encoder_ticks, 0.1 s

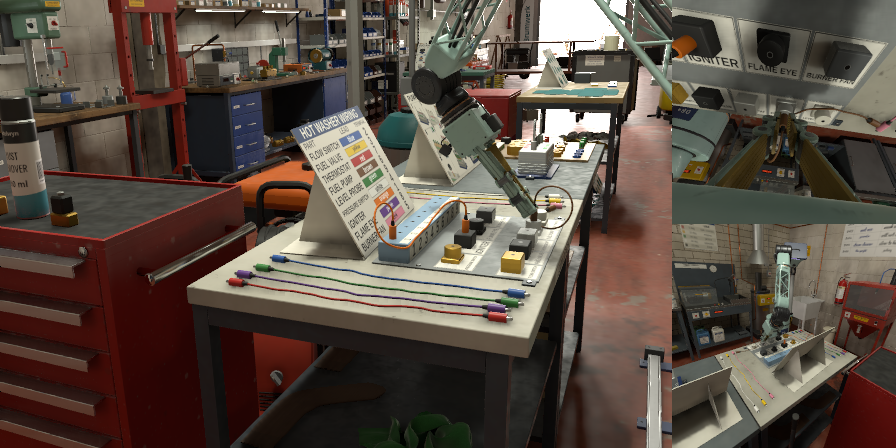R joints 39 41 99 -23 72 -25, 447 -493 928, -61 2 -79, 0 -100 -2, 14. Torso joints 45. Base. Camera 231 980 1315, 40 -87 -28, -91 -41 -3
2488,2520,3176,1789,2871,1759,14,45,0,0,2048

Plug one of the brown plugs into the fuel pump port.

2488,2519,3176,1789,2870,1759,26,45,0,0,2048
